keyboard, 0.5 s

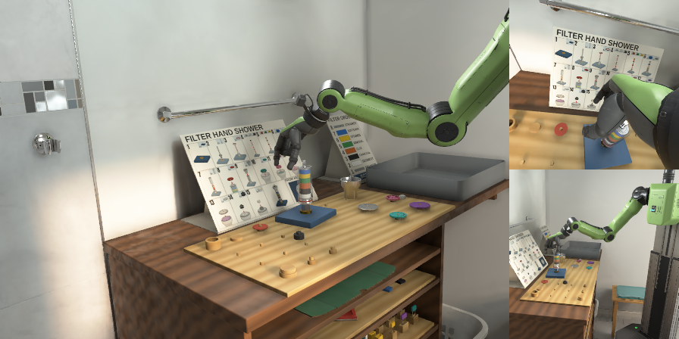R 65 243 1207, -33 93 -17, -45 0 89, 36, tips 15 12 124, 15 82 126, 6 43 74, -10 40 66. Base. Camera 427, -1 21 98, 100 6 0

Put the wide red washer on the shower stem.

> a61 f44 s37 q10
